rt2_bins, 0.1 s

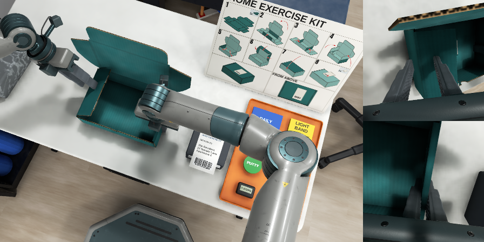R 541 53 757, 0 0 -100, 0 -100 0, 9. L 578 307 843, 0 -41 -91, 0 -91 41, 41. Base. Camera 317 -93 1767, 25 9 -96, 33 -94 0

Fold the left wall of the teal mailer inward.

0 128 128 128 128 128 128 255 129 126 122 133 128 128 103 128 128 128
